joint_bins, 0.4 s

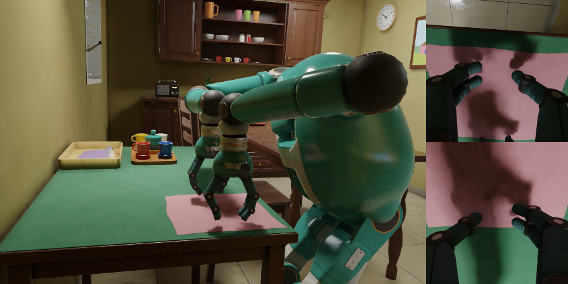R joints 102 18 -72 94 78 -93 91, 391 108 811, 1 -1 -100, 100 9 1, 44, tips 0 -31 146, 12 30 146, -12 30 147. L joints 71 90 -57 133 -97 79 68, 368 291 810, 0 1 -100, 100 9 0, 43, tips 0 31 146, 12 -30 147, -12 -30 147. Torso joints 404. Base. Camera 531 1032 1105, -15 -97 -17, -99 15 4

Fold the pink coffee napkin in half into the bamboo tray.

126 127 126 126 125 130 127 88 128 128 128 128 128 128 128 128 128 125 126 126 126 123 126 128 87 128 128 128 128 128 128 128 128 128 128 128 128 128
